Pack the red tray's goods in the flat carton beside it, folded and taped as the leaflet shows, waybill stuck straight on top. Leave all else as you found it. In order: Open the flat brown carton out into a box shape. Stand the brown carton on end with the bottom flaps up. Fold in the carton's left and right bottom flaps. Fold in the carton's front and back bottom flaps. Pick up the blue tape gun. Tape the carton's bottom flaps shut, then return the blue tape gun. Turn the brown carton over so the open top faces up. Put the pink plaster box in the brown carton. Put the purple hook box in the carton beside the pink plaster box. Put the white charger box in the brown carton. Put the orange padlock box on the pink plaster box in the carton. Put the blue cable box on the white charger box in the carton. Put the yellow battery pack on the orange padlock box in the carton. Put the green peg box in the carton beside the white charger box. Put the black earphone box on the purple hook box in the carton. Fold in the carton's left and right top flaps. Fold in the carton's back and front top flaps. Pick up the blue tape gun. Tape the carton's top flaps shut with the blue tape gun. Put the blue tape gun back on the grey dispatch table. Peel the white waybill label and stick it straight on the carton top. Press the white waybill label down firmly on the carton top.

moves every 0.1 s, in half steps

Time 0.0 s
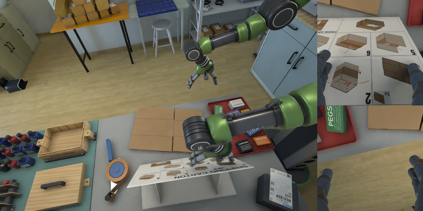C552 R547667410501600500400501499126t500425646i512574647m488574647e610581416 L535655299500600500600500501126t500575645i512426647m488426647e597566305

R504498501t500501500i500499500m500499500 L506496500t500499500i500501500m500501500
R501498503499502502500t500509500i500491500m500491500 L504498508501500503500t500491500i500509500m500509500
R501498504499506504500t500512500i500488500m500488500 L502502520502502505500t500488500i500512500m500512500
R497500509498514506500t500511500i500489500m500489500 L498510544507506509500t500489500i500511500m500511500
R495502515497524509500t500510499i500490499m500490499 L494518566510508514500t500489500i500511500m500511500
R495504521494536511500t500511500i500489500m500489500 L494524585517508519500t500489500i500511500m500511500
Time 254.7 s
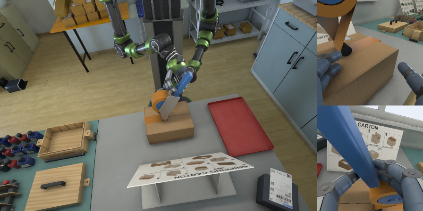C552 R510630368496540408405470490016t500482645i512513645m488518645e436637470 L486676388447524419419512557097t500557646i512444647m488442646e566626494

R583502510
R583502510 L502516505m500504501
R583502510 Lm500505501
R583500510
R583502510
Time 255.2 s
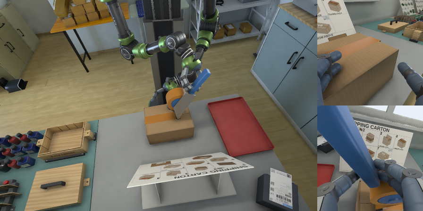C552 R527630370496540408405469490016t500482645i512513645m488518645e446636463 L486676388447524419419512557097t500557646i512444647m488442647e566626494

R583502510 Lm500506501
R581504509499498502500
R581506511499498508500
R579512510499498521500 Lm500507501
R578516508496500535500
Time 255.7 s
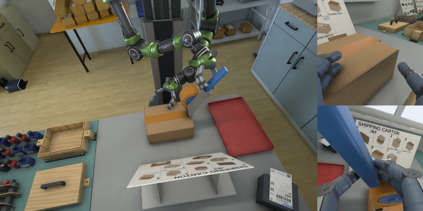C552 R544631372495539408407464490016t500482645i512513645m488518645e459633458 L486676388447524419419512557097t500557646i512444647m488442647e566626494

R574522507494500547500t500532481m500472488
R572522506492500554500t500531482i500476488m500475489
R569524509493500557500 Lm500507500
R568528511494500555500t500529485i500473487m500474488 Lm500507500
R563534507493500551500
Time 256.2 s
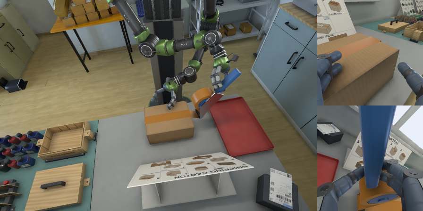C552 R559637373481531407426433493015t500485643i512517647m488517646e477626454 L486676388447524419418512557096t500557646i512444647m488443646e566626494

R559542506495500545500
R550548503497502539500
R539554497497504533500 Lm500508501
R527550495497504527500
R517540493498504518500
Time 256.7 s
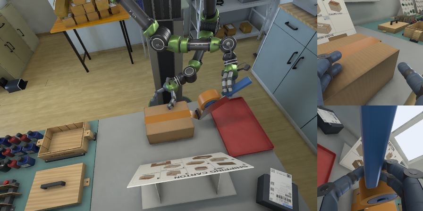C552 R569647373472521406447416497015t500484643i512517647m488516646e493616451 L486676388447524419419512557096t500557646i512444647m488443646e566626494

R508526496500502513500
Rt500528485i500472486m500473487
R500504500501500504500
hold
hold
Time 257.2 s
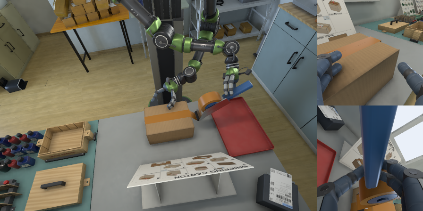C552 R570650373470520407451413498015t500484643i512517647m488516646e497613450 L486676388447524419418512557096t500557646i512444647m488443646e566626494

Lm500509501
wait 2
R496498501499500504500
hold
R496498501
R496498501
hold
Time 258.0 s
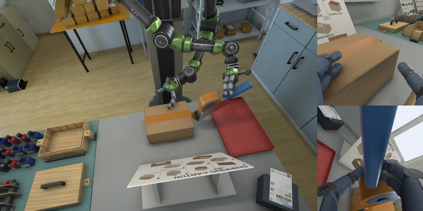C552 R570650373470519407452413498015t500484643i512517647m488516646e496613450 L486676388447524419418512557096t500557646i512444647m488443646e566626494

Lm500510501
Rt500527486i500472485
hold
R493496502
R485494501
R472492501501500504500
R464490500499500508500
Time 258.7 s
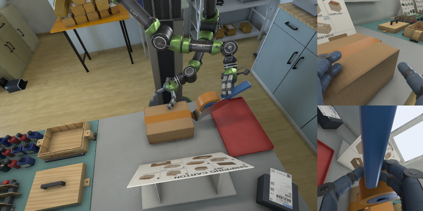C552 R567650373470519407452412497015t500484643i512517647m488516646e494615451 L486676388447524419418512557096t500557646i512444647m488444646e566626494

R463492502499502516500 Lm500510501
R470492502498502525500
R478494501496502537500
R487494500496500543500i500471484
R492496499495500545500
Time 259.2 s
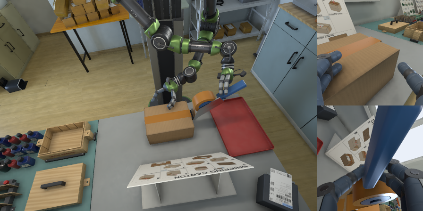C552 R563649373467511406469405499016t500484643i512519647m488514646e494616451 L487676388447524419418512557096t500557646i512444647m488444647e566626494

R494498500497500539500t500527487i500468483m500476488 L500516506m500510501
R492502499498500529500 Lm500510501
R492506499499500521500
R490516499i500465481
R487524500499500508500
